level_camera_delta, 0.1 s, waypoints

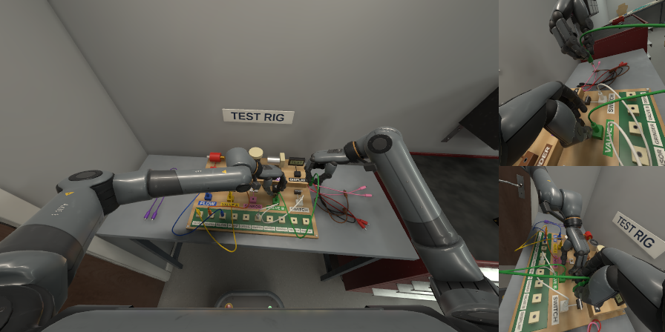R 219 460 342, -19 96 -21, -81 -3 58, 2, tips 15 36 123, 24 56 124, 6 54 124, -14 43 56. L 104 550 359, 22 96 -16, -85 10 -52, 27, tips 17 -24 123, 25 -69 125, 6 -67 124, -13 -40 61. Base. Head 0 49. Camera 644, 0 75 66, 100 0 0

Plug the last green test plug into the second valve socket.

R464529442510505493498t503516495i499487495m500496499r500500500 L492441510499500502499t500500501i500500500m500499500r500500504 B500500500 E499499
